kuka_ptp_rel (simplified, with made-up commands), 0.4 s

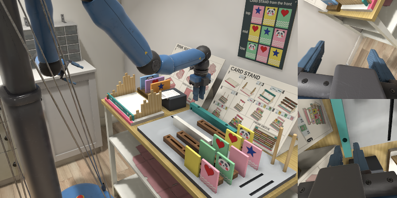R joints 3 31 61 0 -92 100, 618 -241 112, 0 0 -100, -98 22 0, 26. L joints 79 -7 95 57 -109 -166, 300 412 130, 71 -49 -50, -63 -14 -77, 94. Torso joints 768. Base. Camera -318 -932 666, 59 67 -44, 75 -66 -1

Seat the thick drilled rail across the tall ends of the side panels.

R: PTP_REL {A1 1.11, A2 2.34, A3 -9.55, A4 0.17, A5 6.89, A6 -0.63}
L: PTP_REL {A1 -0.02, A2 -0.07, A3 0.10, A4 0.00, A5 0.02, A6 0.02}
